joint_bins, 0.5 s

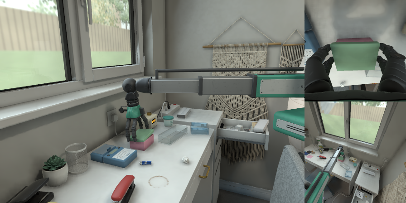R joints -62 198 198 -2 -97 107, 458 743 62, -2 -12 -99, 71 -70 7, 114, tips 18 -66 147, 18 65 147, -18 64 147, -18 -65 147. Torso joints 726. Camera -481 993 446, 92 -32 -22, -34 -94 -3

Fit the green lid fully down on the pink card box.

131 125 125 135 130 125 224 128 128 128 128 128 128 128 128 128 128 128 128 127
